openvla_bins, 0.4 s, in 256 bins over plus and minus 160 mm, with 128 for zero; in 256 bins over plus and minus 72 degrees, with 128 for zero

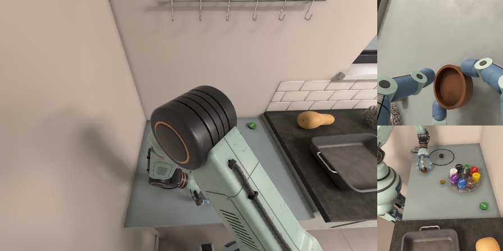R 101 272 618, 80 40 44, -60 54 59, 42, tips 0 -15 147, 31 17 148, -32 17 147. Base. Camera 692, 0 -68 -74

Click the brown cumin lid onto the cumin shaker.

132 111 118 128 108 146 48 128 128 128 128 128 128 128 128 128 128 128 128
